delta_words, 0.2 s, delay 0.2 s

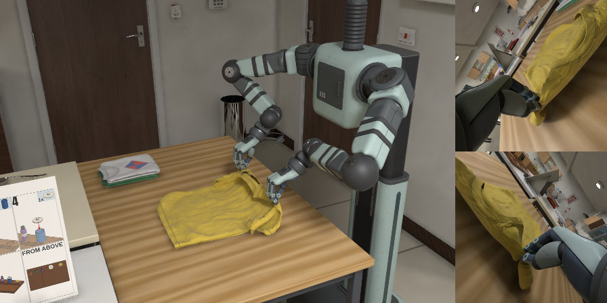R 32 743 1526, -16 98 -10, -84 -19 -51, 0, tips 12 31 105, 18 41 105, 4 40 105, -10 38 103. L 125 747 1303, -17 98 -7, 95 18 26, 0, tips 12 -32 104, 18 -42 105, 3 -41 105, -10 -38 103. Base. Camera 832, -1 41 91, 100 3 0

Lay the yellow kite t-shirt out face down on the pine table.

R right 19 down 6 away 6 tipnear 1 cw 1 tipleft 1t506536479i497478488m500489493r500501500 L right 16 down 5 away 8 ccw 1 tipleft 2t506465480i497521488m501510494r500500500 B500500500
